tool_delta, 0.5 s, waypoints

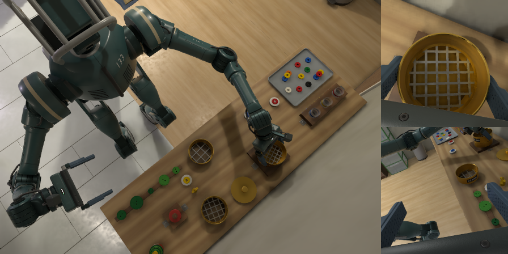R -274 776 70, 79 36 50, 50 9 -86, 110. L 331 986 179, 43 81 -40, -67 -1 -74, 103. Base. Camera 1047, 0 96 28, 100 0 0

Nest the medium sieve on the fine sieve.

L499500501500500500507 B500500500
